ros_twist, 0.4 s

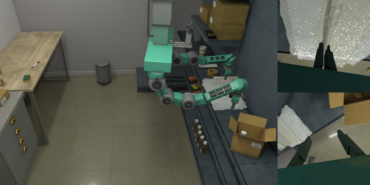R 590 -134 1085, 5 26 -96, -18 -95 -27, 82. L 644 442 941, 0 0 -100, 5 -100 0, 5. Base. Camera 66 -1665 2282, -11 79 -60, 99 14 0

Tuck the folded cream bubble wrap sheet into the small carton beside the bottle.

right_twist: {linear: {x: 0.000, y: 0.000, z: 0.000}, angular: {x: 0.00, y: 0.00, z: 0.00}}
right_gripper: {position: 0.082}
left_twist: {linear: {x: -0.009, y: -0.025, z: 0.192}, angular: {x: 0.00, y: 0.01, z: -0.01}}
left_gripper: {position: 0.000}
cmd_vel: {linear: {x: 0.000, y: 0.000}, angular: {z: 0.000}}
